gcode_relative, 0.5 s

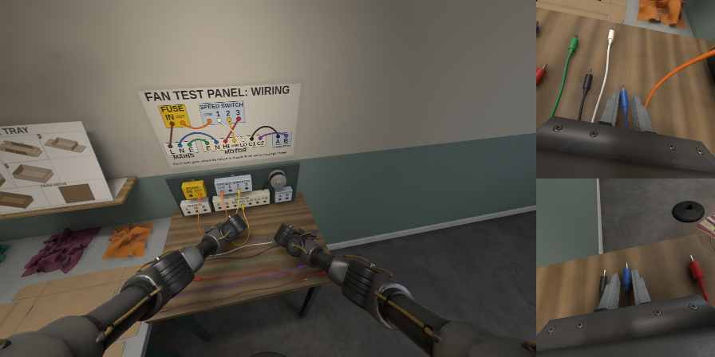R 563 -212 866, 15 -69 -71, -98 -21 0, 22. L 573 282 866, -4 70 -71, 100 6 0, 23. Base. Head 0 40. Camera 135 0 1642, 77 0 -64, 0 -100 0

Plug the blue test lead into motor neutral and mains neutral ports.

T1 G91 G1 X0.0 Y0.0 Z0.0 A0.0 B0.0 C0.0 S0.0
T2 G91 G1 X0.0 Y-0.5 Z-0.4 A0.0 B0.0 C0.5 S0.0
